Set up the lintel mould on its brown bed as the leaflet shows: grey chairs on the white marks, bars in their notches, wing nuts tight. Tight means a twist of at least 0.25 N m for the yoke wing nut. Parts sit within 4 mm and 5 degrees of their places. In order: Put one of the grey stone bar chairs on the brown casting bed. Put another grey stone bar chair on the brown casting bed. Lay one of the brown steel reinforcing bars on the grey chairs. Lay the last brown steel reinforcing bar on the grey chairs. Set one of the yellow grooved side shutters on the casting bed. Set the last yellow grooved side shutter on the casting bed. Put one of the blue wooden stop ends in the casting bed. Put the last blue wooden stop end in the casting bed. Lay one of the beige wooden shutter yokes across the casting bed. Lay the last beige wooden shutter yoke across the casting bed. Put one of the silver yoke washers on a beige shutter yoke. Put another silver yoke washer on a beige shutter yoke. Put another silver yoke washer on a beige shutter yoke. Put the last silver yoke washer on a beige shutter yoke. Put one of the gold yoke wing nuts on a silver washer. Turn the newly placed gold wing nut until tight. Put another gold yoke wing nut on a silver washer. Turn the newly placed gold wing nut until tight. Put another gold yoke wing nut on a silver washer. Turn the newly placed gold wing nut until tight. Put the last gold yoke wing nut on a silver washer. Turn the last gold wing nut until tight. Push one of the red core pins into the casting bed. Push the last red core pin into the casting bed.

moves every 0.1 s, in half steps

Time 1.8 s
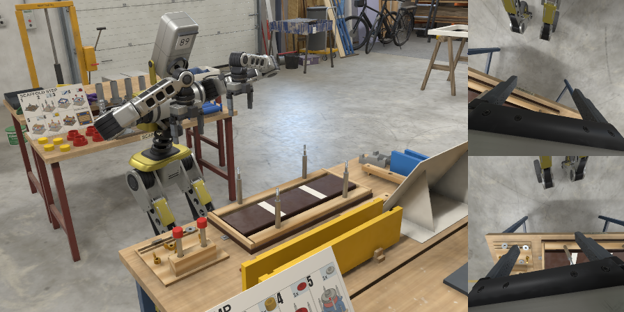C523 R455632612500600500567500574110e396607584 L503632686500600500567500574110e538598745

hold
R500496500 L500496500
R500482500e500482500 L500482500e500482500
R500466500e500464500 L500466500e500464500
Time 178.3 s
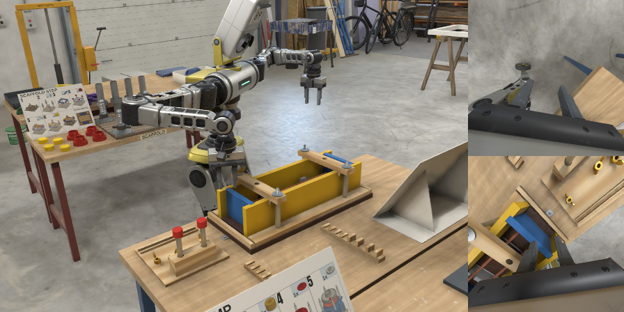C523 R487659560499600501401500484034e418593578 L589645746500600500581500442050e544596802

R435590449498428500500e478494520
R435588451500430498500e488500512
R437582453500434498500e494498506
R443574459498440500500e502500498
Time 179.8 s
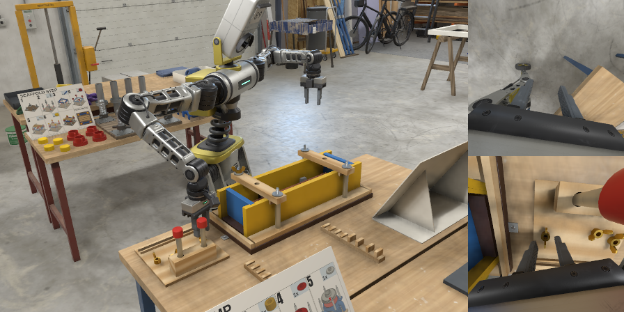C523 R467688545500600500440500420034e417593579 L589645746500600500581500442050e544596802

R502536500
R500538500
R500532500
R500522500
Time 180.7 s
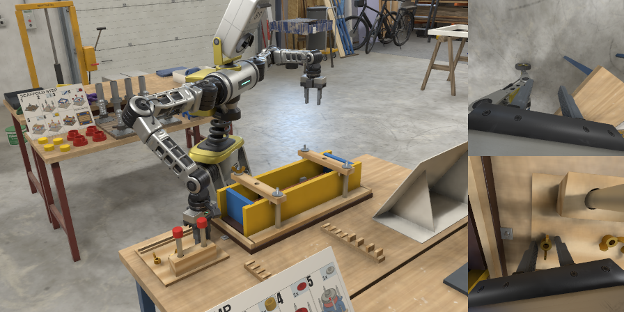C523 R467697545500600500440500420034e422595575 L589645746500600500581500442050e544596802

hold
R500500500
hold
R500490500
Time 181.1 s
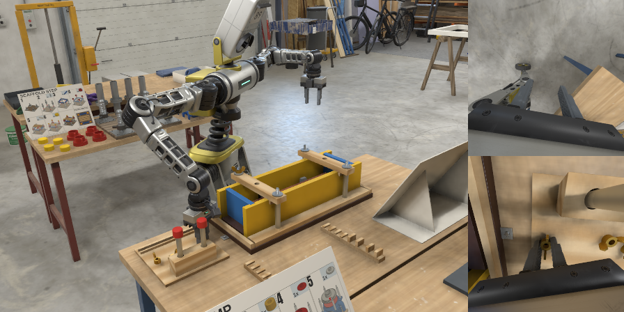C523 R467696545500600500440500420019e422595575 L589645746500600500581500442050e544596802

R500474500
R506454508500498500500
R520432516500492498500e472494526
R536420530500484500500
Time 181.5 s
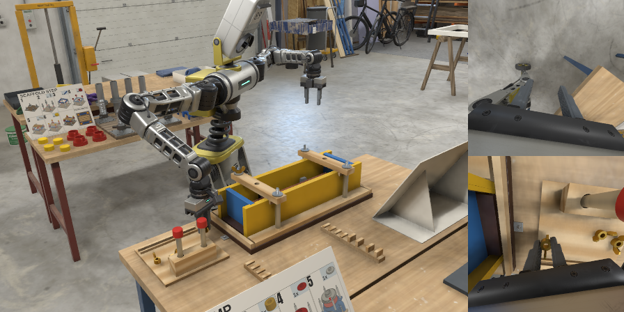C523 R470685547501600500443500418019e417593579 L589645746500600500581500442050e544596802

R555414547500476500500
R567414559500470500500
R573416565502468500500
R577424569502466502500
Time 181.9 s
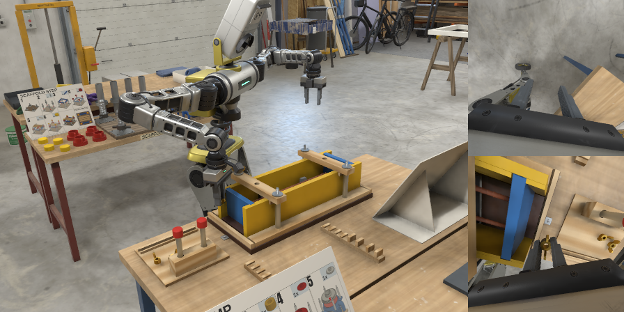C523 R484666560501600500462500407019e416592580 L589645746500600500581499442050e544597802

R583436575500464502500
R589454581500462500500
R591468585502460500500
R593480587502458500500
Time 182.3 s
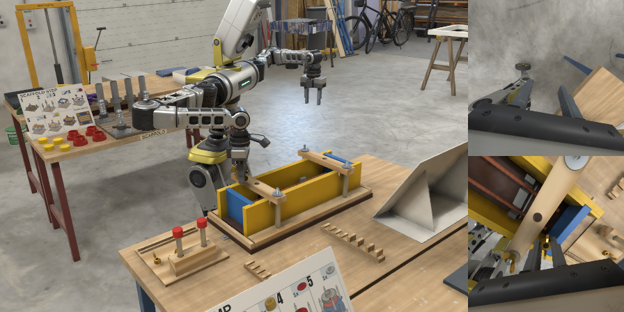C523 R503657577500600500491500400019e429596570 L589645746500600500581500442050e544597802

R593486589500458500500
R591490591500458500500e635526450
R591492591500458500500e648518464
R591492591500458500500
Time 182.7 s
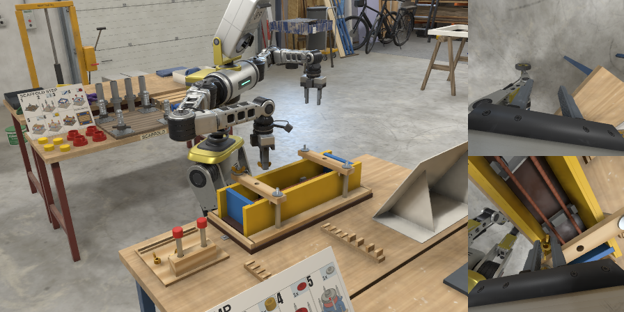C523 R523655596500600499522499403019e458601559 L589645746500600500581500442050e544596802

R589492593502458500500
R587490595502458498500
R587490595500458498500
R587490595500458498500
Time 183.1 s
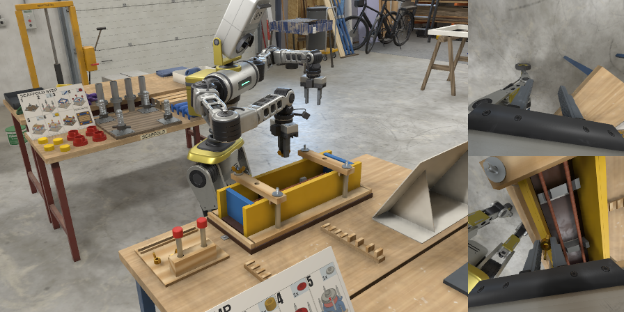C523 R542653616500600499551499414019e491604561 L589644746500600500581500442050e544596802

R585492597500458500500e629494556
R581494595500460500500
R577494589500462498500
R563498575502468498500
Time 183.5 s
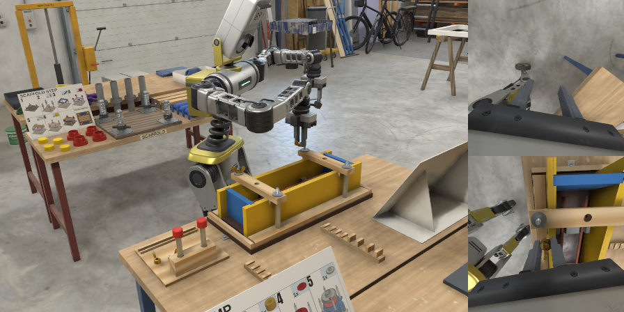C523 R559652636500600499574499433019e517603575 L589645746500600500581500442050e544597802

R545502553502478498500
R526504530502486498500
hold
hold
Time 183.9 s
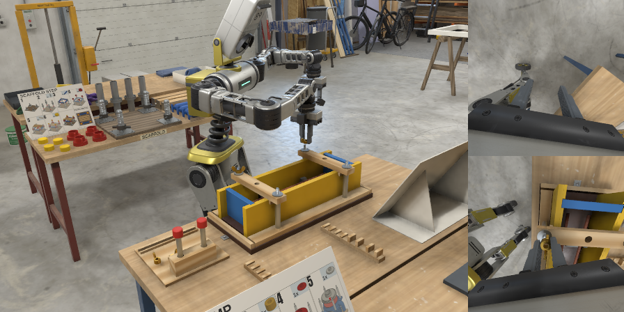C523 R564652641501600500580499439019e524603582 L589645746500600500581500442050e544597802

hold
R500500500
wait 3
R498506502500498500500
R496510504500496502500
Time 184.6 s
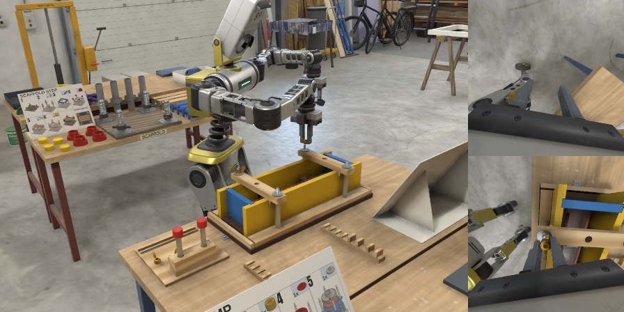C523 R564652641501600500579499439019e523604582 L589645746500600500581500442050e544597802

R496514504
R498512502502498500500
R498508502
hold
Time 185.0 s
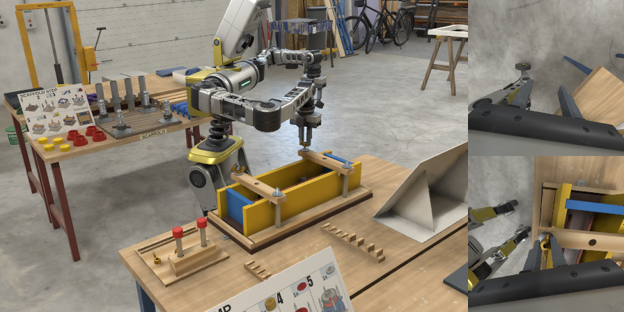C523 R563655642500600500581500441019e523605582 L589645746500600500581500442050e544597802

hold
hold
R500508500
R500514500
R500516500
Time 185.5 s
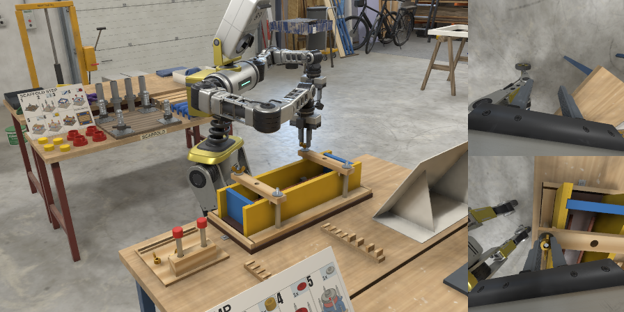C523 R563657642500600500581500441019e523606582 L589645746500600500581500442050e544597802

R500512500500508500500
R500506500500548500500
R500506500500592500500
R500506500502614500500
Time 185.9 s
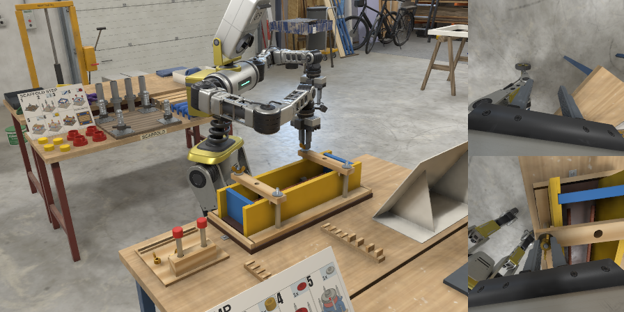C523 R563658642500600500565500424019e523607582 L589645746500600500581499442050e544597802

R500506502502610500500
R500506502500570500500
R500506502500528500500
hold
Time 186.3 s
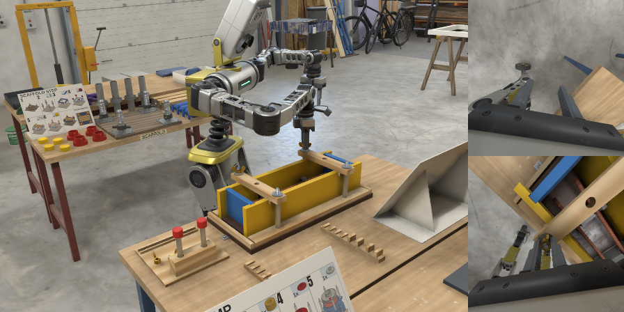C523 R563658642501600500507500400019e523608582 L589645746500600500581500442050e544597802

hold
R500506502500500502533
hold
hold
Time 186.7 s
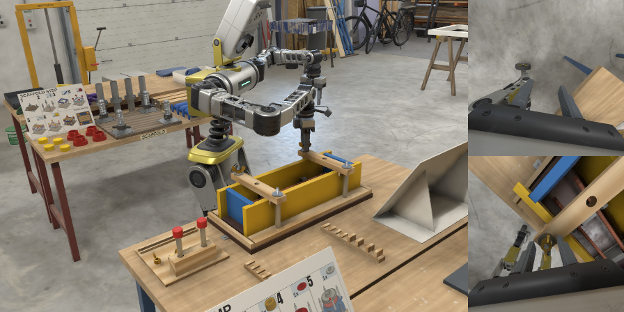C523 R563658642500600500507500400052e523609582 L589645746500600500581500442050e544597802

hold
R502496498
R518482492
R534470482
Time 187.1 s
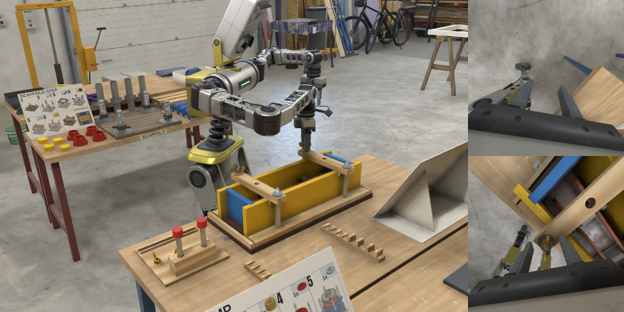C523 R565657641500600500507500400052e524608582 L589645746500600500581500442050e544597802

R540478469500496498500
R535492460500492500500
R513500454500492500500
R485500454500492500500
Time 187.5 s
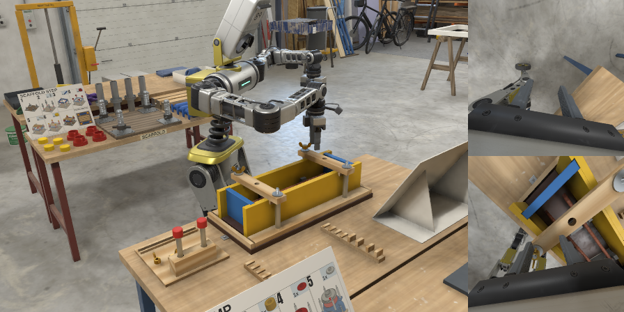C523 R571654633500600500511500401052e522606581 L589645746500600500581500442050e544597802

R456502463500492498500
R436502481500490500500
R438502507500490500500
R454500531500490502500
